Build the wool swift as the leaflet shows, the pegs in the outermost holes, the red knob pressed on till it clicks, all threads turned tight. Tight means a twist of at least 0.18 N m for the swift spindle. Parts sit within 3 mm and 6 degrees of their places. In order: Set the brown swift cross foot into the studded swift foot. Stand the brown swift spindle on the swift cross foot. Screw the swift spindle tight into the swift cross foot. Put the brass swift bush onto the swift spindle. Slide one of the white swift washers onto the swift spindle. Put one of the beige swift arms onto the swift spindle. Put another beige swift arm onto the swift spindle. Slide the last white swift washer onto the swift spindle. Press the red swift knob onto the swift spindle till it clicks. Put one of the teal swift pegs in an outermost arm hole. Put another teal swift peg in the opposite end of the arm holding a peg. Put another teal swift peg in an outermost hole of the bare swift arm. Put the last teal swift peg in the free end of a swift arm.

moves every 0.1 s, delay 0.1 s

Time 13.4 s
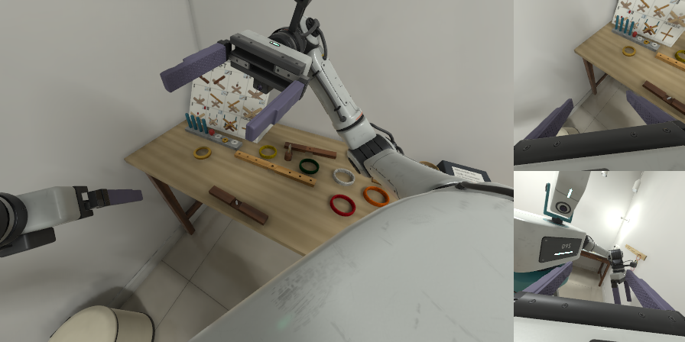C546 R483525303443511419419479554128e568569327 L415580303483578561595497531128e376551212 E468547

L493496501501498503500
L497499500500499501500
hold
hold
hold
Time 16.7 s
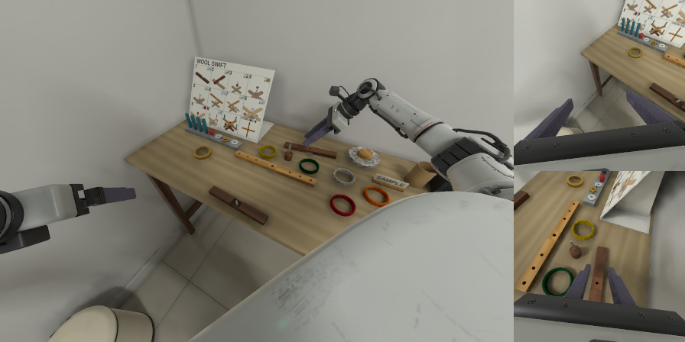C546 R552611398447583519533500594043e604560312 L413579303479577561595500533128e376551213 E468547

hold
R500500500
hold
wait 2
R496506500
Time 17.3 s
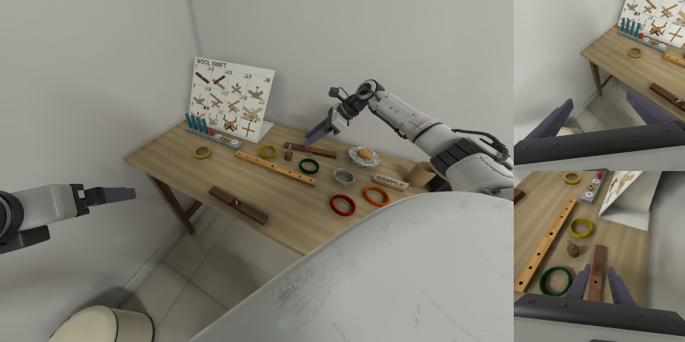C546 R552611398448583519534500594043e605560312 L413579303479577561595500533128e376551213 E468547

R492512500
R490515501499500500500
R491514502
R492512502
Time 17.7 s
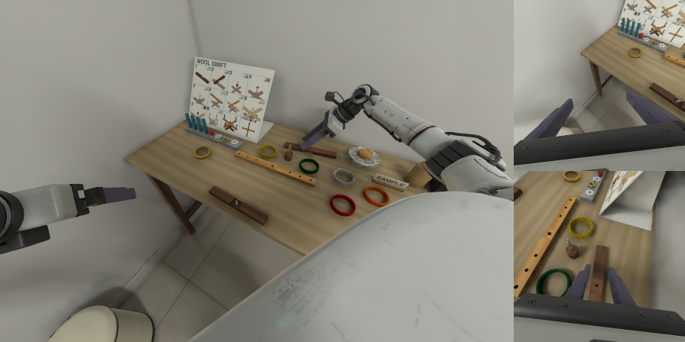C546 R549616398447583518534501594043e602563313 L413579303479577561595500533128e376551213 E468547

R494509502
R496506502
R498503501
hold
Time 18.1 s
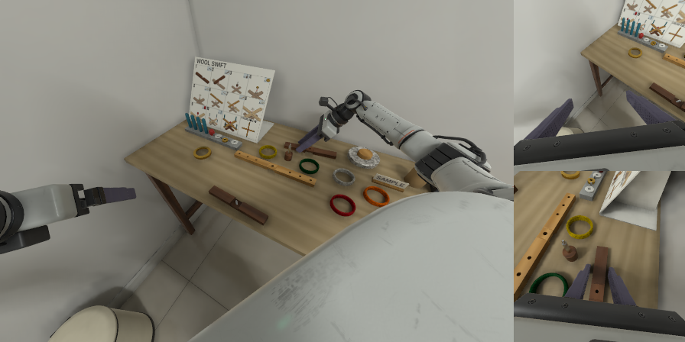C546 R547620399447583518534501594043e600564313 L413579303479577561595500533128e376551213 E468547

R500501500500500500478
hold
hold
hold
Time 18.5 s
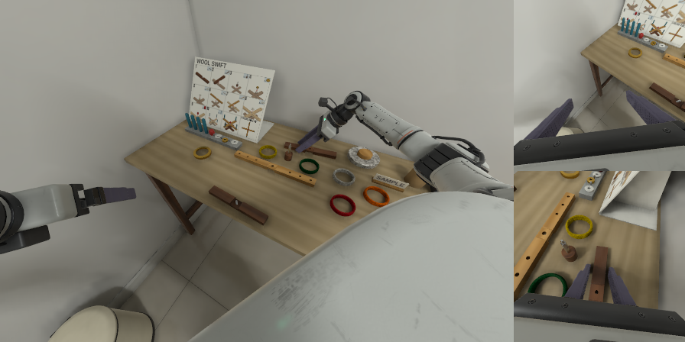C546 R546620399447583518534501594037e600564313 L413579303479577561595500533128e376551213 E468547

hold
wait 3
R500495500
R500490500
R500483500
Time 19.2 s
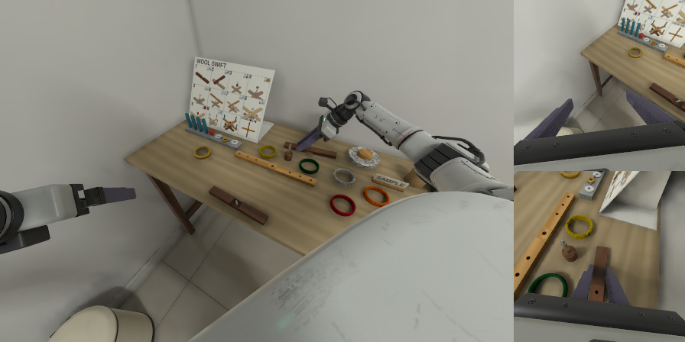C546 R546619399447583518534501594029e600564314 L413579303479577561595500533128e376551213 E468547

R500477499
R496469496500503500500
R491463492500508500500
R485463486500514500500
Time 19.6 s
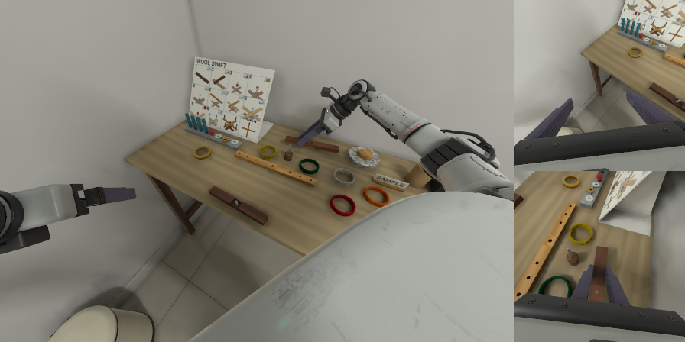C546 R545608398448583521538500593029e604558312 L413579303479577561595500533128e376551213 E468547

R479466480500518500500
R475476475500521500500
R473485473500523501500
R473493472499523501500
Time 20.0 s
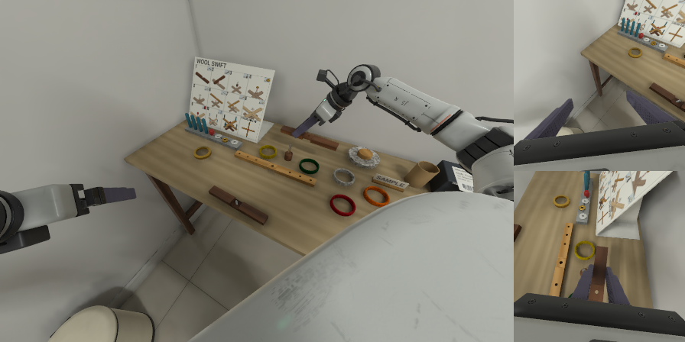C546 R536595389457583535563499578029e612549307 L413579303479577561595500533128e376551213 E468547

R473498472499523501500
R473501472499524501500
R473504472499525501500
R474507472500525500500
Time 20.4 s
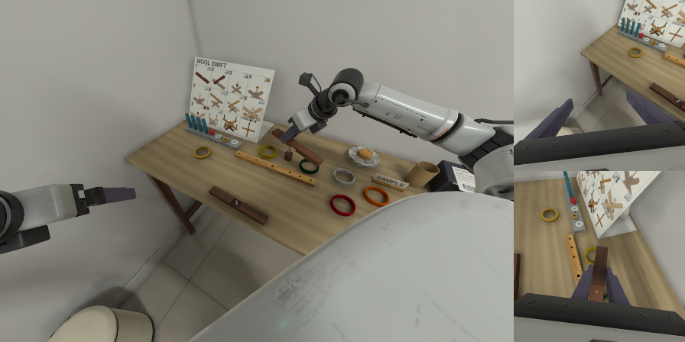C546 R524594376472583548586500551029e606557311 L413579303479577561595500533128e376551213 E468547

R474509472500525500500
R474510471500525500500
R474511470500525500500e447520522
R475512471500524500500e449507521
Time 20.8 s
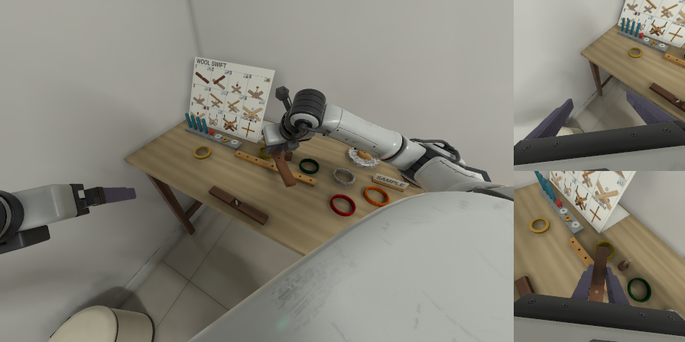C546 R512599364491583555599500516029e585570320 L413579303479577561595500533128e376551213 E468547

R476512472499523500500e451496521
R477513473499521500500e456475525
R480512475499519500500e460461525
R482512476499519500500e459462519
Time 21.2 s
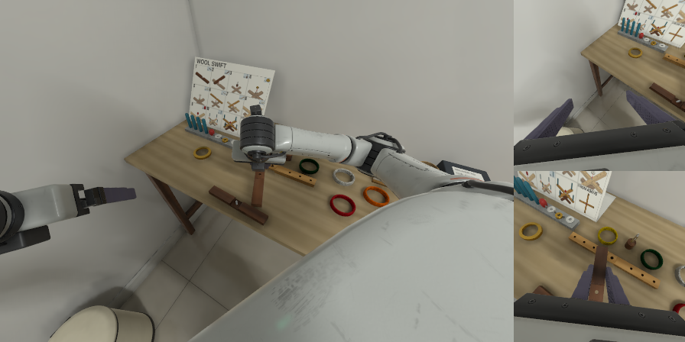C546 R502604352510582556598500483029e564561331 L413579303479577561595500533128e376551213 E468547

R480513474499520501500e452467512
R478514472499522501500e446474505
R482511476499518500500e456484500
R488506484500512500500e471490498
